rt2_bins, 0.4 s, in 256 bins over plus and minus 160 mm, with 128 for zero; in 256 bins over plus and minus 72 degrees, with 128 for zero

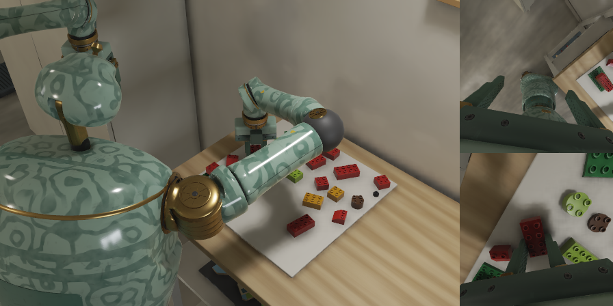R 563 -258 786, -1 0 -100, 27 -96 0, 30. L 467 134 1037, 0 0 -100, 0 -100 0, 110. Base. Camera -535 -511 1822, 71 21 -67, 25 -97 -4

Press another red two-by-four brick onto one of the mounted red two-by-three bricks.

0 128 128 145 128 128 128 255 128 128 128 128 128 128 0 128 128 128
